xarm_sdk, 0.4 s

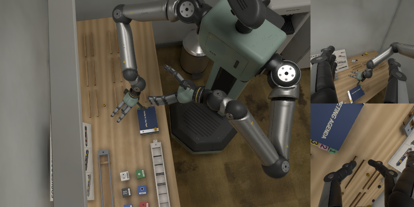R 486 -291 87, 40 -6 -91, 92 1 40, 28, tips 0 -24 145, 23 102 129, 0 22 147, -23 103 129. L 424 -108 622, 31 -92 -24, -94 -33 4, 126, tips 0 76 145, 23 -74 147, 0 -74 147, -23 -74 147. Base. Camera 793 204 1758, -25 -23 -94, -67 75 -1
right.set_servo_cartesian([486.2, -291.0, 87.3, 156.3, 3.1, 89.2])
right.set_gripper_position(189)
right.move_thumb(0.0, -23.7, 144.8)
right.move_index(23.0, 102.2, 129.1)
right.move_middle(0.0, 22.1, 146.8)
right.move_ring(-23.0, 102.7, 128.9)
left.set_servo_cartesian([423.6, -107.9, 622.0, 169.9, -75.8, -60.9])
left.set_gripper_position(850)
left.move_thumb(0.0, 75.7, 144.9)
left.move_index(23.0, -74.1, 146.5)
left.move_middle(0.0, -74.1, 146.5)
left.move_ring(-23.0, -74.1, 146.5)
base.move(0.0, 0.0, 0.0)

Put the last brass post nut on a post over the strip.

right.set_servo_cartesian([524.3, -385.7, 84.5, 166.1, 5.7, 100.1])
right.set_gripper_position(196)
right.move_thumb(0.0, -24.7, 144.8)
right.move_index(23.0, 101.9, 129.5)
right.move_ring(-23.0, 102.1, 129.1)
left.set_servo_cartesian([423.1, -108.1, 622.2, 170.2, -75.9, -61.2])
base.move(0.0, 0.1, 0.0)
